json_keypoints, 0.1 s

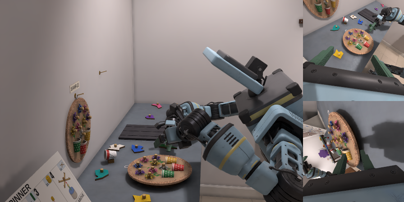R 530 -89 849, 8 81 -58, -7 -57 -82, 40. L 465 341 1049, 40 -71 -58, -86 -50 1, 110. Base. Camera 352 1472 1506, 16 -95 -26, -99 -16 -1
{"right": {"points": [519.5, -186.3, 917.9, 531.8, -71.7, 873.2, 527.4, -105.8, 824.4]}, "left": {"points": [416.6, 425.7, 1118.8, 408.8, 308.4, 1049.5, 521.2, 373.7, 1048.4]}, "base": [0.0, 0.0, 0.000]}

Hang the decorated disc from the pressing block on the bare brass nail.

{"right": {"points": [519.4, -184.9, 911.8, 531.7, -70.3, 867.0, 527.4, -104.5, 818.2]}, "left": {"points": [416.6, 425.8, 1118.7, 408.9, 308.5, 1049.4, 521.3, 373.8, 1048.3]}, "base": [0.0, 0.2, 0.000]}
